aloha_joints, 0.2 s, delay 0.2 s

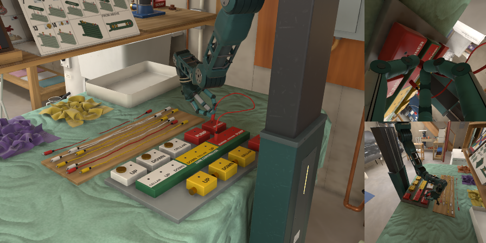R joints 33 26 68 -10 -103 143, 314 -258 888, -79 -7 -61, -61 0 80, 8, tips 0 -20 153, 5 3 148, -10 6 151. Torso joints 756. Base. Camera -490 1075 1549, 53 -74 -42, -81 -59 2
[0.575, 0.455, 1.192, -0.166, -1.801, 2.488, 0.06, 0.000, -0.020, 0.153, 0.005, 0.003, 0.148, -0.010, 0.006, 0.151, 0.756, 0.000, 0.000, 0.000]

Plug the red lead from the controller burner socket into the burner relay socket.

[0.571, 0.451, 1.166, -0.165, -1.772, 2.497, 0.07, 0.000, -0.019, 0.153, -0.012, -0.007, 0.133, 0.004, -0.003, 0.142, 0.756, 0.000, 0.000, 0.000]
